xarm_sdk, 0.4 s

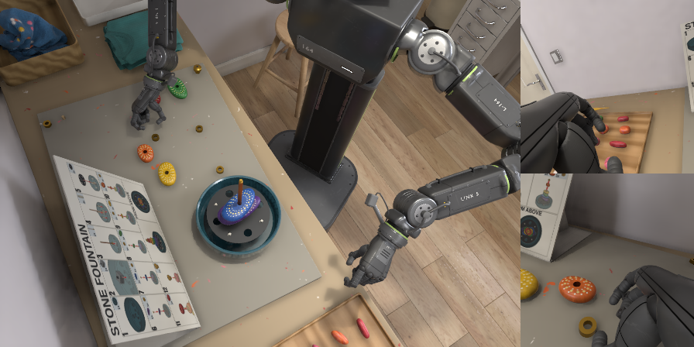R 443 -363 46, 25 47 -85, 89 -46 0, 21, tips 13 16 90, 14 63 91, 6 37 62, -8 34 56, -18 33 50. L 550 303 193, 39 -34 -86, -91 -25 -32, 20, tips 14 -17 91, 14 -62 91, 5 -36 62, -8 -34 55, -18 -33 50. Base. Camera 884 227 1068, -43 -21 -88, -55 83 7
right.set_servo_cartesian([443.3, -363.2, 45.5, -180.0, -32.2, 62.3])
right.set_gripper_position(225)
right.move_thumb(13.2, 16.0, 90.3)
right.move_index(13.5, 62.9, 91.3)
right.move_middle(5.6, 37.1, 62.2)
right.move_ring(-8.1, 33.6, 55.8)
right.move_little(-18.0, 33.0, 50.4)
left.set_servo_cartesian([549.8, 303.2, 192.8, -159.4, -23.8, -83.4])
left.set_gripper_position(212)
left.move_thumb(13.5, -16.5, 90.5)
left.move_index(13.6, -62.2, 91.4)
left.move_middle(5.3, -36.4, 61.9)
left.move_ring(-8.4, -33.6, 55.1)
left.move_little(-18.0, -32.6, 49.9)
base.move(0.0, 0.0, 0.0)

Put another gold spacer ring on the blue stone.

right.set_servo_cartesian([446.2, -358.4, 35.5, -180.0, -32.1, 62.2])
right.set_gripper_position(224)
right.move_thumb(13.2, 15.9, 90.4)
right.move_index(13.8, 62.2, 91.9)
right.move_middle(5.6, 37.1, 62.3)
right.move_ring(-8.1, 33.6, 55.0)
right.move_little(-17.9, 33.0, 50.5)
left.set_servo_cartesian([549.6, 303.0, 192.8, -159.4, -23.8, -83.5])
left.set_gripper_position(218)
left.move_thumb(13.3, -16.5, 90.5)
left.move_index(13.6, -61.4, 91.1)
left.move_middle(5.3, -36.3, 61.2)
left.move_ring(-8.5, -33.6, 54.9)
left.move_little(-17.7, -32.6, 49.9)
